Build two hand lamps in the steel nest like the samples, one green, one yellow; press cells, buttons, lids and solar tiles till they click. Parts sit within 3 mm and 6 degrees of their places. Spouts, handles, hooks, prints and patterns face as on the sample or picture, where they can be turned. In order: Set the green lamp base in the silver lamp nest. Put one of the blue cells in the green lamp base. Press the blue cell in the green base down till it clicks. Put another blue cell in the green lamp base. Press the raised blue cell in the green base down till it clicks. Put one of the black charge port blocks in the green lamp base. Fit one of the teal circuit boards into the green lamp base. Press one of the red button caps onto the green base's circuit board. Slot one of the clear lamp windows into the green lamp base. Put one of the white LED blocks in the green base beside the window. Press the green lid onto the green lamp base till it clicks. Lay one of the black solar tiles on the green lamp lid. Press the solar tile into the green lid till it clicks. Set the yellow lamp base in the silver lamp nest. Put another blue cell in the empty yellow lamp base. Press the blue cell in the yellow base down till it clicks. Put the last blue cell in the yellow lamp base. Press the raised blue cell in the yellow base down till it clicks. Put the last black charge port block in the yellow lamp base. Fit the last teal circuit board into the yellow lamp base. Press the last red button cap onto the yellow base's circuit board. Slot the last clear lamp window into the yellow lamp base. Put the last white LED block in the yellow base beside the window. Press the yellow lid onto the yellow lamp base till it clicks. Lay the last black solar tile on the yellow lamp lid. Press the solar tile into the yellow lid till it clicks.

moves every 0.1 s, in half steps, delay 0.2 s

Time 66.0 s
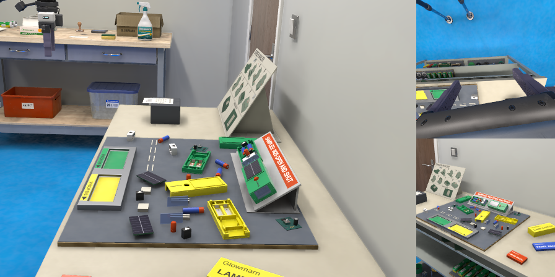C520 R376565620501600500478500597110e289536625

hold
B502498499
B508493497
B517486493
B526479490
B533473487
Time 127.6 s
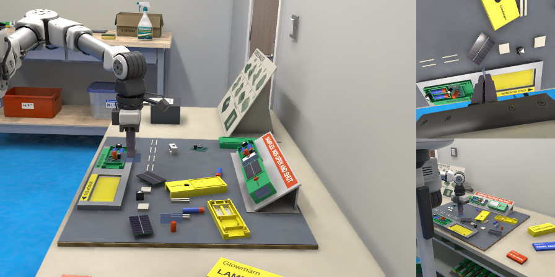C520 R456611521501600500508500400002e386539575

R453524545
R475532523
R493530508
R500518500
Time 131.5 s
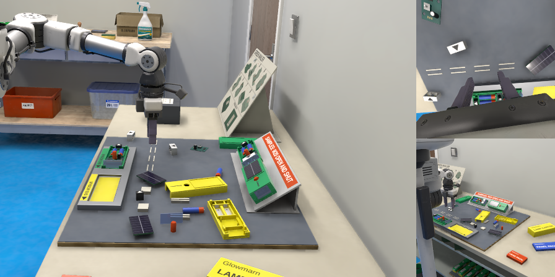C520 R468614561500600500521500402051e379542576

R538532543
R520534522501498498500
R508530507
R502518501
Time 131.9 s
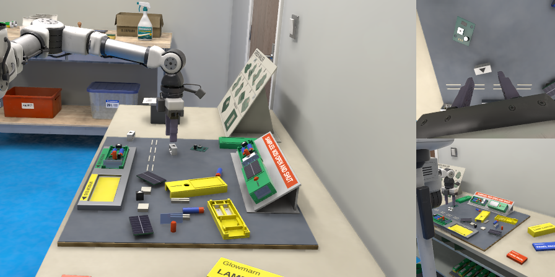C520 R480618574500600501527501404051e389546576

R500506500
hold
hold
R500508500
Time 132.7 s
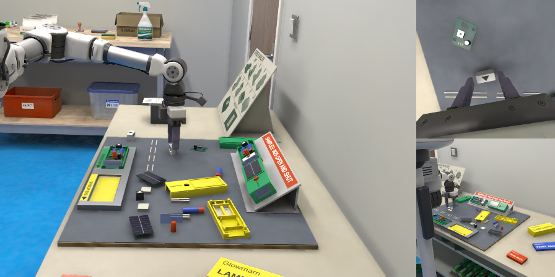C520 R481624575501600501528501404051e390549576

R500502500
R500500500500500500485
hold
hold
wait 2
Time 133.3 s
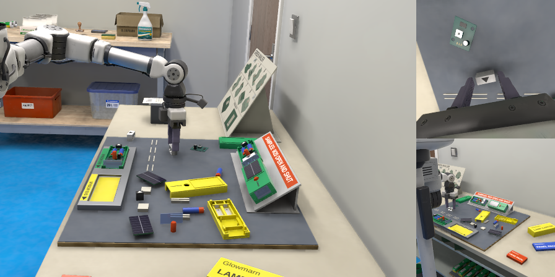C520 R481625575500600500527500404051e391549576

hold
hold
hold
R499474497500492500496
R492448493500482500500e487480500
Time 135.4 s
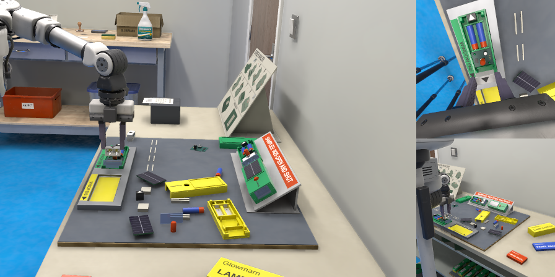C520 R443614537501600500600499505039e361532571

hold
hold
hold
R500504500
R500508500
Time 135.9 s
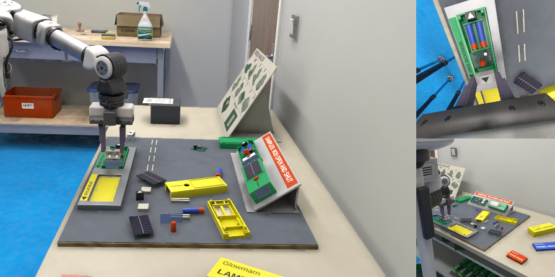C520 R443615537501600501600499504039e361533572

R500510500
R500510500
R500512500
R500512500
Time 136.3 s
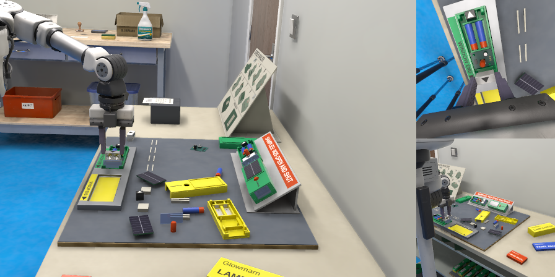C520 R442617537501600501600499504039e361534572

R502510501
R500510500
R500510500
R500510500
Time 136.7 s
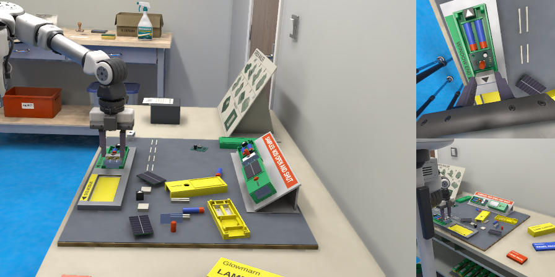C520 R443619537501600501600499504039e362535572

R500510500
R500510500
hold
R500502500
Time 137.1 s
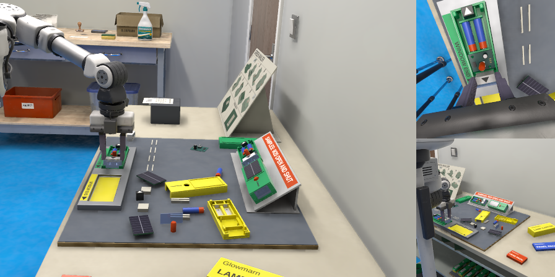C520 R443621537501600501600499504039e362536573

hold
hold
R500500500500500500510
R500500500500500500506
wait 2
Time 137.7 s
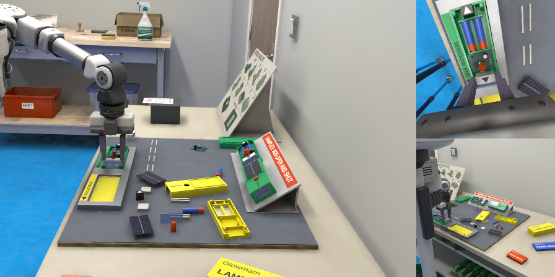C520 R443622537501600501600499504040e363537573

hold
hold
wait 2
R500482500
R500462500
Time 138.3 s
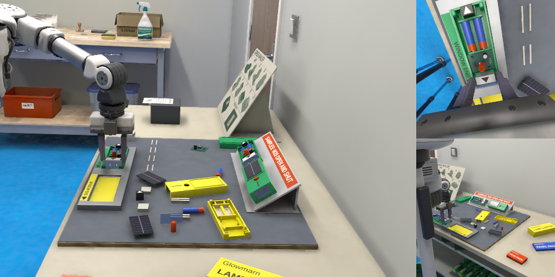C520 R443622537501600501600499504045e363537573

R500450500
R500448500
R500456500
R500466500
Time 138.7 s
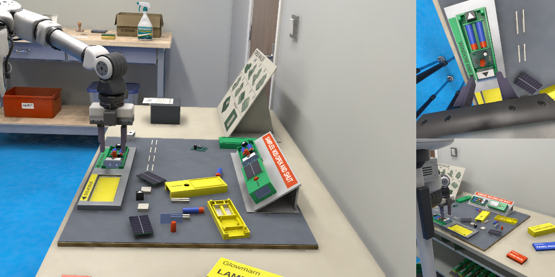C520 R443614537501600501600499504045e361533572

R501482498
hold
R500500500
hold
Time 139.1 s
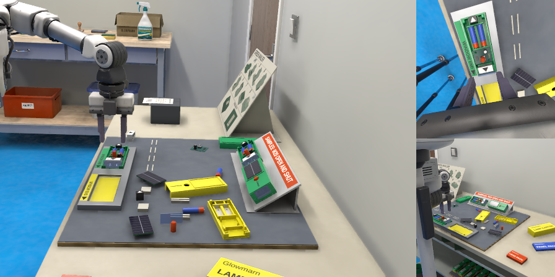C520 R443608537501600501600499505045e360529570

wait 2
B499502500
B499506500
B498513500
B498520500
B497527500
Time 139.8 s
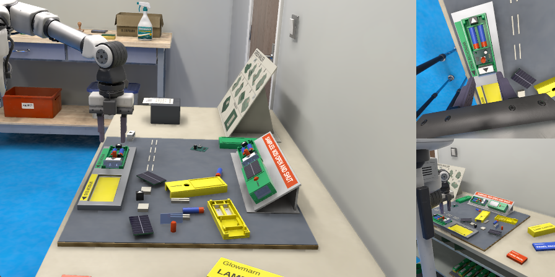C520 R442608537501600501600499504045e359529571

B496532500
B495536500
B495539500
B495542500
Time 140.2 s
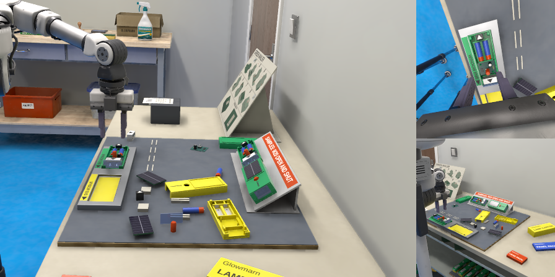C520 R441608548501600501600499504045e358529581

B495543500
B495542500
B495540500
B496537500
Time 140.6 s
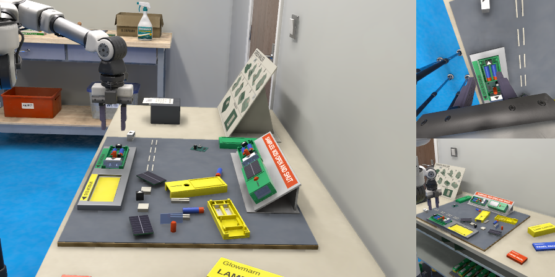C520 R438608565501600501600499504045e355529598

B496534500
B497529500
B497523500
B498516500
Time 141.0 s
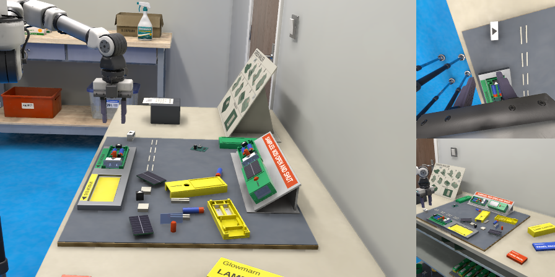C520 R435608581501600501600499504045e352529614

B499510500
hold
hold
hold
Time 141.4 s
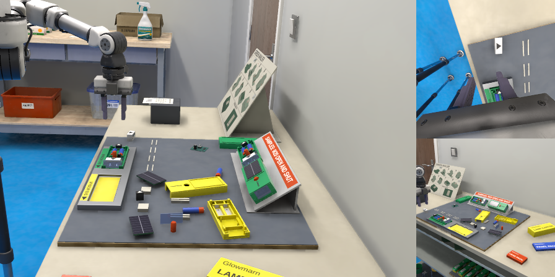C520 R434608588501600501600499504045e351529621

hold
hold
R520484503500506500500
R543470504500514500500
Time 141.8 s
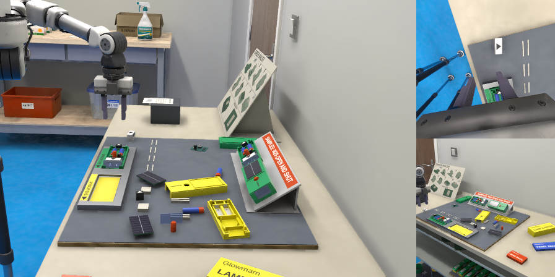C520 R434608588501600501600499504045e351529621

R578474508500530500500
R604486510500546500524
R627496512500558500500
R633500512500560500500
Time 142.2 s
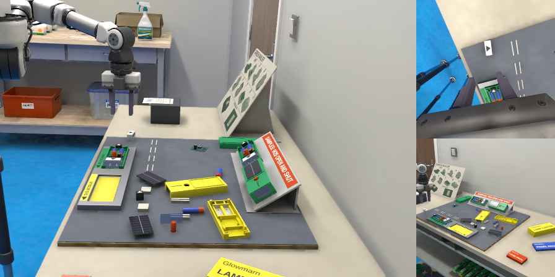C520 R439604589501600501600499498045e359529623

R635502513500560500500
R635500515501562498500
R635500515501562498500
R635502513501562498500
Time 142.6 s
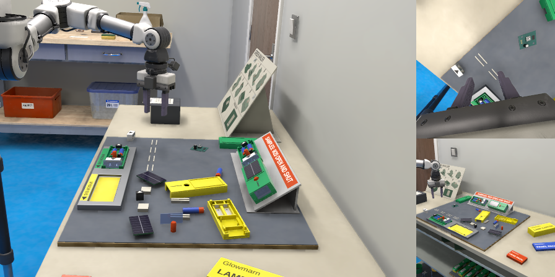C520 R465603591500600500591500459050e384533624

R637502513501562498500
R635502513501562498500
R635506515501560498500
R631514513501560498500
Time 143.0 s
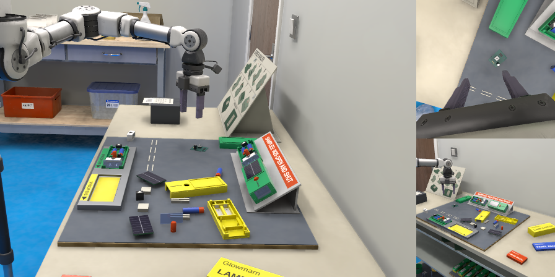C520 R493604593500600500564500423069e409539618

R610536512501556498500
R583558510503548499500
R550570509503536499500
R526568505501524496500
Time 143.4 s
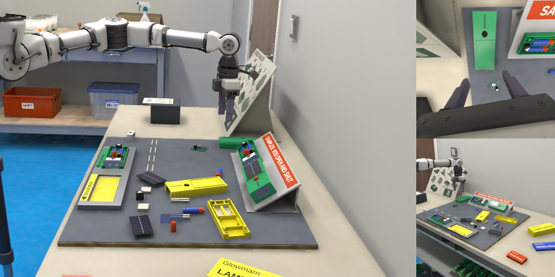C520 R522607596499600500522500402069e432545604

R509554505
R503536503
R500518500500500500500
hold
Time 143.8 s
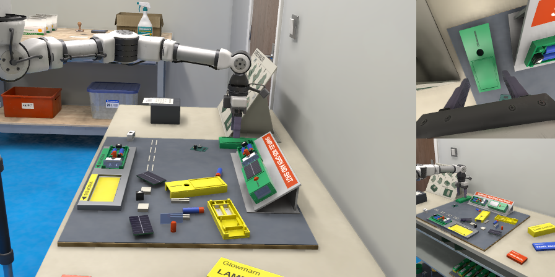C520 R529621596500600500503500400069e438553599

hold
hold
R502508501
R502518501
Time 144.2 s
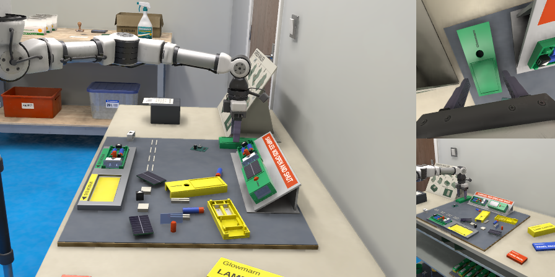C520 R529623596500600500503500400069e439555599

R502526501
R500524500
R500520500
R500512500
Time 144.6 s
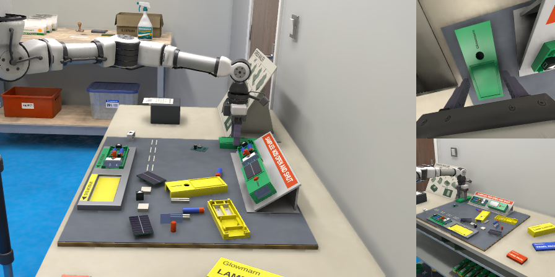C520 R529627597500600500503500400069e439556598

R500506500
hold
R500500500502500501478
hold
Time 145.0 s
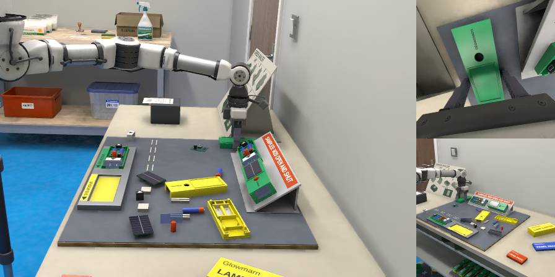C520 R529629596500600500503500400069e439558598

hold
hold
hold
hold
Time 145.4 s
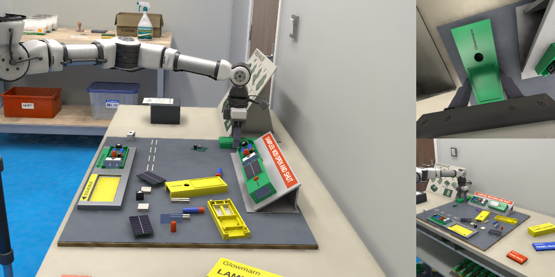C520 R529629596499600501503501400057e439557598

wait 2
R498472499500504500500
R494440498500512500500
R486408493500526500500
R469396485500540500500
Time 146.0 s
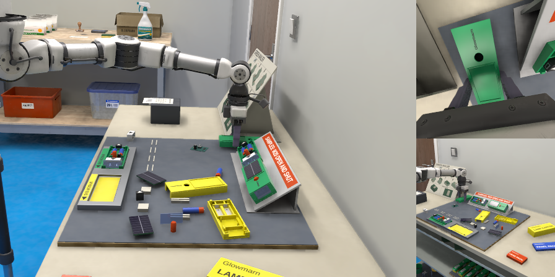C520 R529626596499600501501501400057e439557598

R440404471498548499500
R410426461499552502500
R388460451499552502500
R380486444499552502500
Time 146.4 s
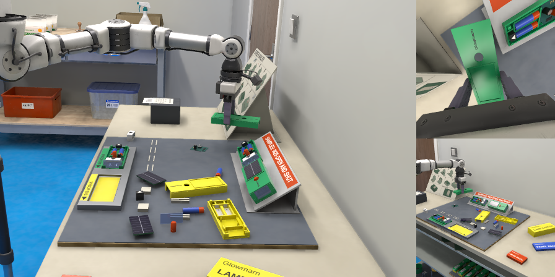C520 R521606592501600501472501404057e432546604

R376500443497552501500
R377500441497554501500e417500544
R374500442499554502500
R374502442499552502500
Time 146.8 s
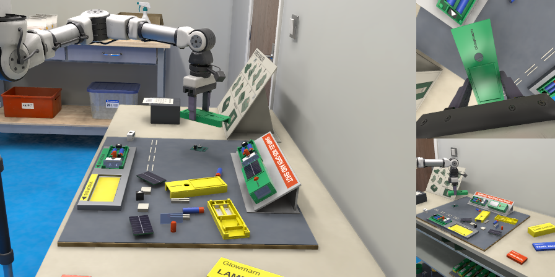C520 R496602581501600501439502421057e414540616

R376502443499552504500
R377500441497552503500
R377502441497552501500
R380506444500552500500
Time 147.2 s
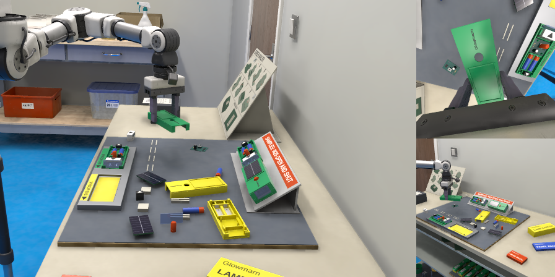C520 R474602571501600501416502445057e398539623

R392520450499548502500
R411536457499542502500
R442552472497532501500
R467558485497520501500
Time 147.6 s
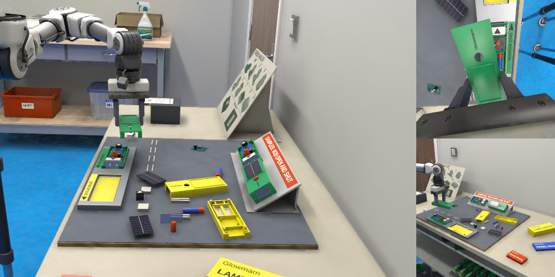C520 R447605559501600501402502482057e386540625

R487550494
R497534497500502500500
R501518498
R500506500
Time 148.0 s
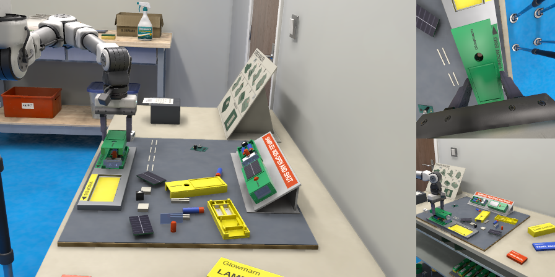C520 R441615556501600500400501495057e384546627

hold
hold
hold
R501504498
R501508498
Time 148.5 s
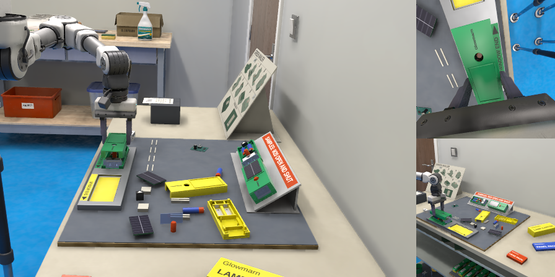C520 R441617556501600500400501495057e384547627

R501510498
R500510500
R500510500
R499510502e497516501
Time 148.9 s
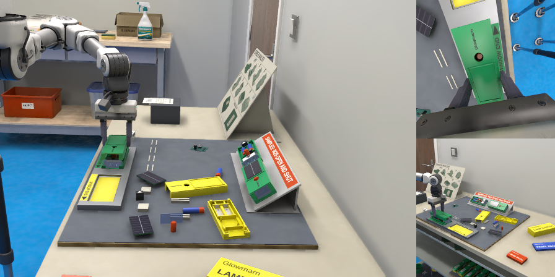C520 R441618556501600500400501495057e385547627

R499510502e497514501
R499510502
R500510500
R501510498
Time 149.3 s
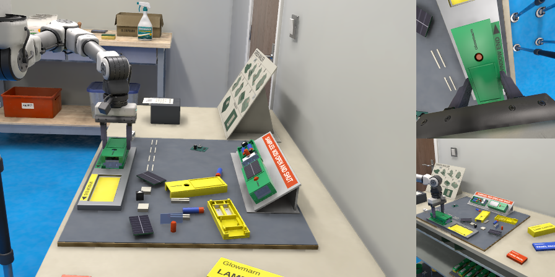C520 R441621556501600500400501495057e384550627

hold
R500502500
hold
hold
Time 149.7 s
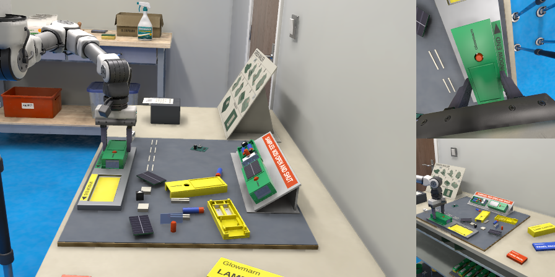C520 R441622556501600500400501495057e385551627

R500508500
R500516500
R500522500
R500526500
R500526500
hold
